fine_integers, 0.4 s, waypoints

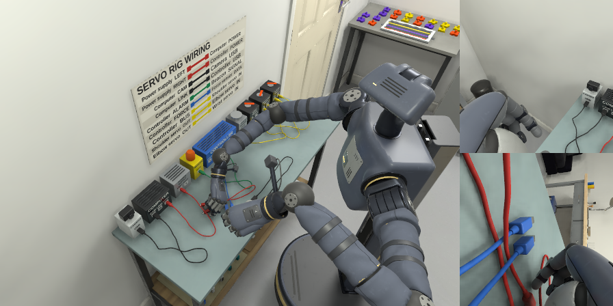R 605 3 14, 56 36 -74, -54 84 0, 12, tips 15 27 125, 15 65 125, 6 43 75, -10 40 66, -21 39 60. L 500 262 382, 22 -41 -88, -91 -42 -3, 9, tips 16 -30 124, 15 -64 125, 6 -43 74, -10 -40 66, -22 -39 59. Base. Camera 493 768 1172, 2 -68 -73, -100 -4 0
60484,300,1364,-6836,23273,2660,1199,1498,2744,12467,1515,6536,12498,637,4349,7477,-1000,3998,6648,-2101,3906,5952,49973,26169,38198,23875,-15353,6187,910,1560,-2952,12389,1549,-6412,12521,608,-4311,7401,-998,-4010,6587,-2158,-3932,5941,0,0,0

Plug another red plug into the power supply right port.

60504,258,1339,-6829,23280,2655,247,1494,3446,12467,1512,6024,12531,602,4357,7454,-1008,4003,6683,-2144,3919,5950,49986,26151,38196,23875,-15354,6185,913,1598,-2996,12390,1536,-6385,12513,593,-4334,7362,-996,-3999,6553,-2143,-3921,5957,0,0,5
